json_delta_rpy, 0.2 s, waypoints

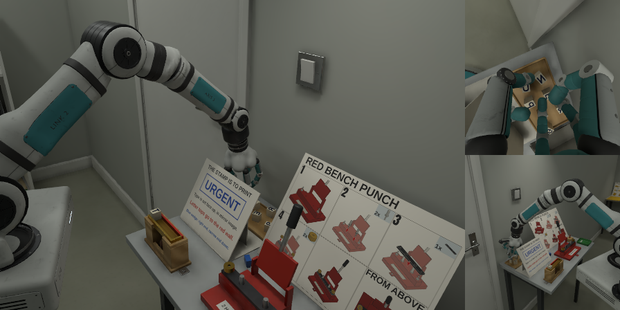R 651 347 79, 21 14 -97, 57 -82 1, 34, tips 0 -35 147, 25 -8 108, 12 16 146, -12 16 147, -26 -9 108. Base. Camera 322 -639 687, 25 86 -44, 96 -27 2

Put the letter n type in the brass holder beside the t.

{"arm": {"position": {"x": 1.4, "y": 0.6, "z": -3.6}, "grip": 0.22, "thumb": {"thumb_x": 0.0, "thumb_y": -0.6, "thumb_z": 0.0}, "index": {"index_x": 0.4, "index_y": 0.2, "index_z": 0.0}, "middle": {"middle_x": -0.1, "middle_y": -0.5, "middle_z": -0.2}, "ring": {"ring_x": 0.0, "ring_y": -0.1, "ring_z": 0.0}, "little": {"little_x": -0.1, "little_y": 0.0, "little_z": 0.6}}, "base": {"forward": 0.3, "left": -0.1, "turn_left": 0.0}}
